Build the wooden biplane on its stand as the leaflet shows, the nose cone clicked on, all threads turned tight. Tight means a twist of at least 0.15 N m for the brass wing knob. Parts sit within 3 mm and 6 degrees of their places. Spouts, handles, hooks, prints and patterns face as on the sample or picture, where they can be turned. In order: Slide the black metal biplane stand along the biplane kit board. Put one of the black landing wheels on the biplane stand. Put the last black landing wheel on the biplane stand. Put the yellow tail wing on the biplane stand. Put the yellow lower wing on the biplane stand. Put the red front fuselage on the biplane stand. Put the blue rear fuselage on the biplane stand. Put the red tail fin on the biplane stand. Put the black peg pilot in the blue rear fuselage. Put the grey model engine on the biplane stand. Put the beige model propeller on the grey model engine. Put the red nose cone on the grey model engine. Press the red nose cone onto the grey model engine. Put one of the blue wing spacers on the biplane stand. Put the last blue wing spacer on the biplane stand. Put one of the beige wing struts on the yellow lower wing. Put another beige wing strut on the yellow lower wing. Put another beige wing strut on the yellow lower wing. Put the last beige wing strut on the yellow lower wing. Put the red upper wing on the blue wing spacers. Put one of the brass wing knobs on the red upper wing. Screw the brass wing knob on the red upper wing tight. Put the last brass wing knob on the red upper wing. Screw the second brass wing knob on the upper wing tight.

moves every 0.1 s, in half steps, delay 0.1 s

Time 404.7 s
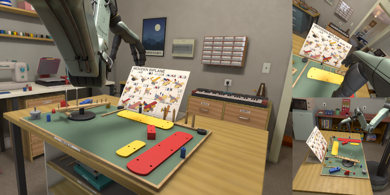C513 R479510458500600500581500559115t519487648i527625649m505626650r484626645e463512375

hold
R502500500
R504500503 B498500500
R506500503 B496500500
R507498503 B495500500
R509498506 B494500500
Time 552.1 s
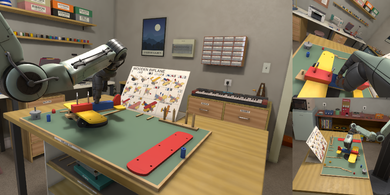C513 R447554459487599499456495590002t520540649i522568650m508554576r487552567e421522369

hold
Rt500505499i500497499
Rt500501500i500499500
Rt500499500i500501500
hold
Rt500499500i500501500
Rt500499500i500501500
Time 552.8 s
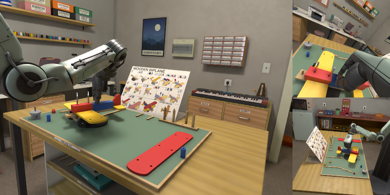C513 R447553459487599499456495590004t520538649i522570650m508554576r487552567e421522369

Rt500495500i499505500
Rt500492500i499509500m500498504r500498505
Ri499509500m500499509r500497508
Rt500497500m500501507r500497508
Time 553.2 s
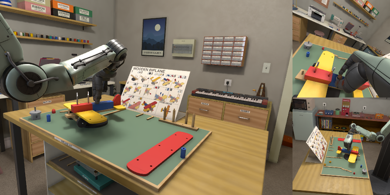C513 R447553459487599499456495590013t520532649i521577650m508552579r487551570e421522369

Rt500501500m500500503r500499506
Rt500501500m500500503r500500504
Rr500500503
Rm500500503
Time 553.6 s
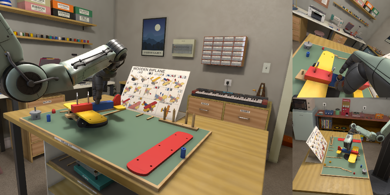C513 R447553459487599499456495590016t520532649i520581650m508552585r487549578e421522369

Rm499500503
hold
Rm500500502
R500494500t500498500i500502500
R502482500t500494500i499506500
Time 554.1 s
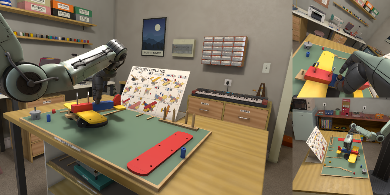C513 R447553459487599499456495590016t520531649i521581650m508552589r487549580e421522369

R502462500t500491500i499509500
R500436500t500490500i499510500
R484426501497504504500t500490500i500509500
R455432504494510511500
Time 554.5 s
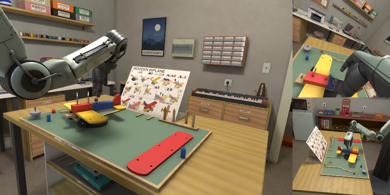C513 R446541459486599499457495590034t519520649i520593650m508552589r487549580e423521372

R432448505490514519500t500497500
R420470505490518522500
R414492502491520525500
R413506500493522525500
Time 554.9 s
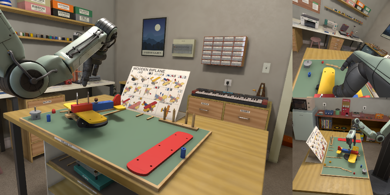C513 R430533460473596496468495595038t519517649i520595650m508552589r487549580e420521373

R413512500494520523500
R413518500494518523500
R413524500494520523500
R411528499496520524500
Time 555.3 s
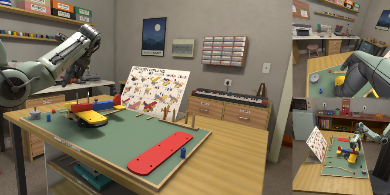C513 R408537460453588496487497599038t519517649i520595650m508552589r487549580e409527364

R413534498496518524500
R415538498498516522500
R417546499498514520500
R421556497498514520500
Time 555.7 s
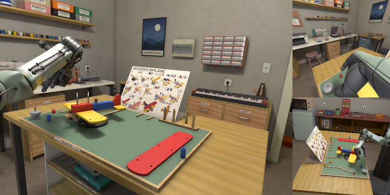C513 R388545460439580500499499600038t519517649i520595650m508552589r487549580e400530353

R433562498499512516500
R452562497500510512500
R472554499
R490540500
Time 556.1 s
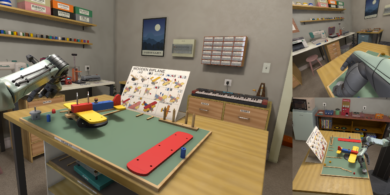C513 R376558460432573504506500600038t519517649i520595650m508552589r487549580e397532345

R500526500
R500516500
R500508500
hold
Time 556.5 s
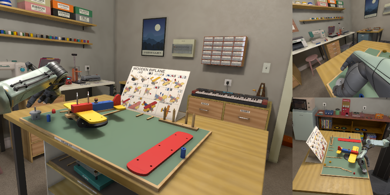C513 R375562460432574504506500600038t519517649i520595650m508552589r487549580e396532344

hold
hold
R500510500
R500522498
R500528498500500502500
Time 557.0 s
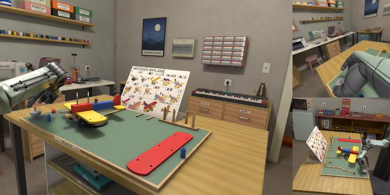C513 R376563460432574505506500600038t519517649i520595650m508552589r487549580e396532344

R500530500
R502530500
R500528500
R500524500
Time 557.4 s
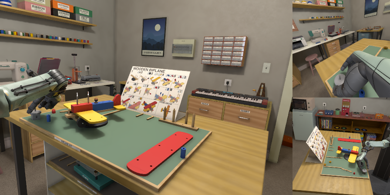C513 R376570460432573504506500600038t519517649i520595650m508552589r487549580e396532343

R500518500
R500510500
hold
hold
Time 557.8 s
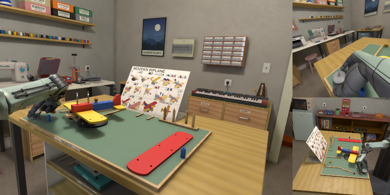C513 R376573460432573504506500600038t519517649i520595650m508552589r487549580e396532344

hold
Rt500505500i499496500
Rt500508500i499493500
Rt500511500i500490500
Rt500511500i501490500
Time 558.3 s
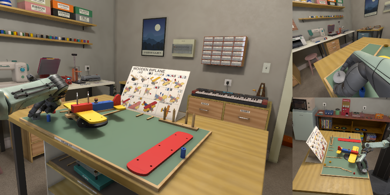C513 R376573460432573504506500600028t519524649i519589650m508552589r487549580e396532343

Rt500499499i500497499
Rt501505498i501490498m500500499r500500499
Rt501513497i502484496m500500496r500500496
Rt502520496i503481496
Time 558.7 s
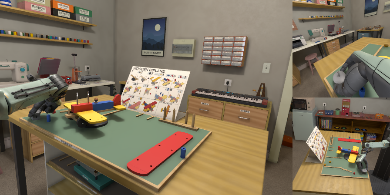C513 R376573460432573504506500600026t519524648i520586650m508552588r487549578e396532343

Rm500500496r500500496
Rt502520496m500500496r500500497
Ri502482496m500500496r500500497
Rm500500496r500501497
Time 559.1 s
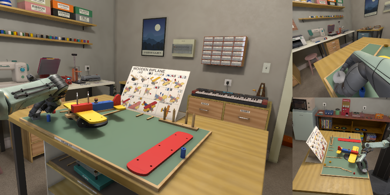C513 R376573460432573504506500600025t519525648i520586650m508552582r487549573e396532343

hold
R500492500m500500496r500501497
R500480500
R505466497499496494500m500501497r500501497
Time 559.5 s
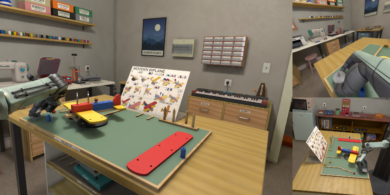C513 R376571460432573505507500600025t519525648i520586650m508552578r487550570e396532343

R511452494499490486500
R518446491499484475500
R525450486498476467500
R528458483497472461500
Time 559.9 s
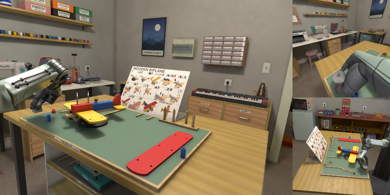C513 R380561457446584497495501600026t519525648i520586650m508553576r487551568e397531347

R530464481498470457500
R530468481496468457500m500501499r500501499
R528472479496468457500
R528474479496468455500
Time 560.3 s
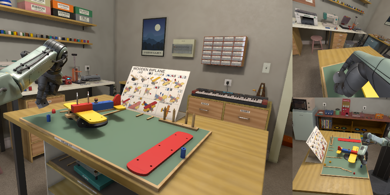C513 R388554453478597486474507596026t519525648i520586650m508554575r487552567e398530354

R528478479496468455500
R528480479496468457500
R529482477496468457500
R529484477496470455500
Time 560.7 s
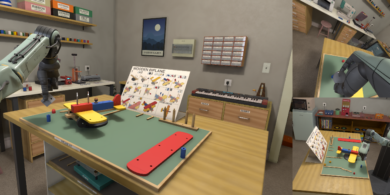C513 R395551448510598483459519589026t519525648i520586650m508554575r487552567e397530358

R529486477496470455500
R529490475496468455500
R531492475496468455500
R531494475498468455500
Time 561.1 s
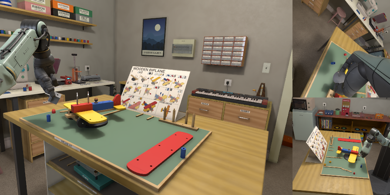C513 R404547443546588488449537577026t519525648i520586650m508554575r487552567e395530357

R531498473496470455500
R531502473496470455500
R531508473498470457500
R527516475497474461500
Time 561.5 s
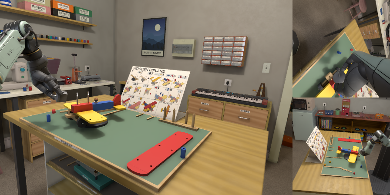C513 R413547437577564503449559562026t519525648i520586650m508554575r487552567e393532346

R522524480498478469500
R515528486500486480500
R507524495500494490500
R502518500
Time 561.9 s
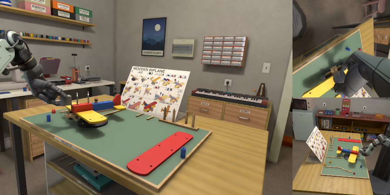C513 R417551434586550511453568556026t519525648i520586650m508554575r487552567e394532337

R500514500
R500508500
hold
hold
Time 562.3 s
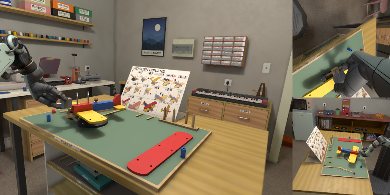C513 R417553434586550512453568556026t519525648i520586650m508554575r487552567e394532335

hold
R500502500
R502504502502498500500
R504506503502496500500
R504506503
R502506500500498502500
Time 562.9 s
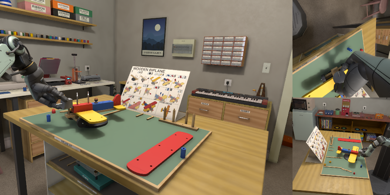C513 R418554435586550513452567556026t519525648i520586650m508554575r487552567e394532335

R500506500
R500506500
R500508500
R500508500
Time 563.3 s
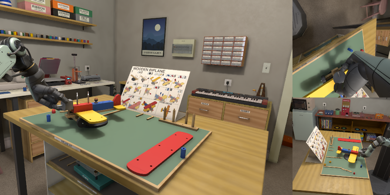C513 R418556435585551514451567556026t519525648i520586650m508554575r487552567e394532334

hold
hold
hold
R500502500
R500506500
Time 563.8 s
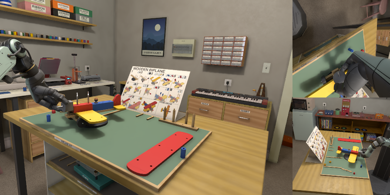C513 R418556435585551514451567556026t519525648i520586650m508554575r487552567e394532334

R500508500
R500508500498502502500
R500508500
R500510500
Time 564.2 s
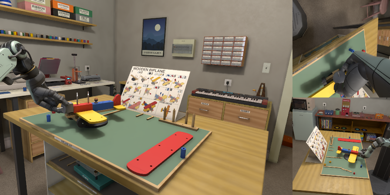C513 R418558435585551513451567555026t519525648i520586650m508554575r487552567e394532334

R500510500500500502500
R500508500
R500508500500502502500
R500508500
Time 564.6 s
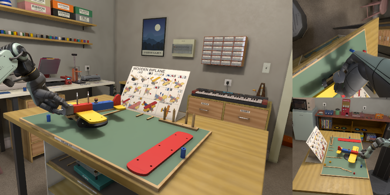C513 R418561435584552512451567555026t519525648i520586650m508554575r487552567e394532334

R500506500
R500504500
hold
hold
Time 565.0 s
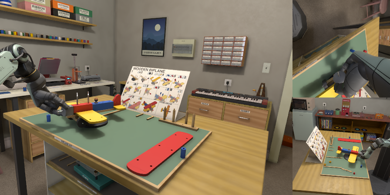C513 R418561435584553512451567556026t519525648i520586650m508554575r487552567e394532334

Rt502510498i501491498
Rt501500500i500499500
Rt500499500i500501500
hold
Rt499500500i500501500
Rt500499500i500501500
Rt500496500i500505500m500500501r500500501
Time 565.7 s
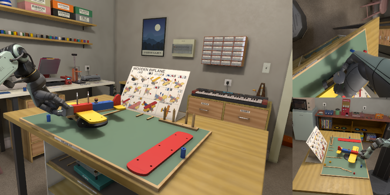C513 R418562435584553512451567555030t519522648i519588650m508554575r487552567e394532334

Rt500492500i500509500m500499506r500498506
Rt500495500i500507500m500499507r500497508
Ri500503500m500500507r500497508
Rm500500507r500499506
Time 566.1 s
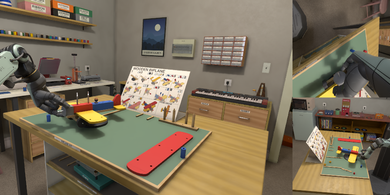C513 R418562435584553512451567555039t519516648i519596650m508553581r487549574e394532334

Rm500499506r500500504
Rm500499505
hold
Rr500500501
hold
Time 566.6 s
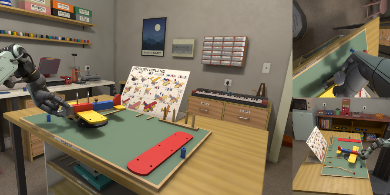C513 R418562435584553512451567555039t519516648i519596650m508552590r487548580e394532334

hold
Ri500501500
Rt500494501i500509501
Rt500483502i500519501
Rt500477500i500524499
Rt501479497i501519497
Rt501488497
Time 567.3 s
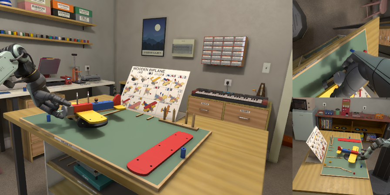C513 R418562435584553512451567555075t519493649i519622649m508552590r487548580e394532334

hold
hold
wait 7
R490494498t500508502i500496501
R476484499t500512502i500493501
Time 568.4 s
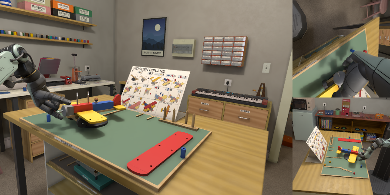C513 R418561435584553512451567555081t520488647i520622649m508552590r487548580e394532334

R460470509500502502500t500514501i500491500
R451458523501506506500t499511500i499494499
R455454546506512511500t499509499
R463454564511518518500t500508499i500495499
